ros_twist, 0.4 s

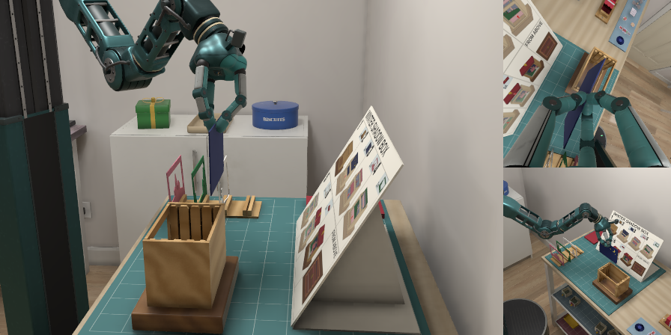R 630 -296 288, 17 -48 -86, -95 -33 0, 0, tips 0 -9 153, 5 3 150, -5 3 152. Camera 1097 -1142 503, -41 87 -29, 91 42 -1

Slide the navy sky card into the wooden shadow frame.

twist: {linear: {x: 0.049, y: -0.178, z: -0.030}, angular: {x: 0.03, y: 0.01, z: 0.02}}
gripper: {position: 0.051}
thumb: {thumb_x: 0.000, thumb_y: 0.000, thumb_z: 0.000}
index: {index_x: 0.000, index_y: 0.000, index_z: 0.000}
middle: {middle_x: 0.000, middle_y: 0.000, middle_z: 0.000}
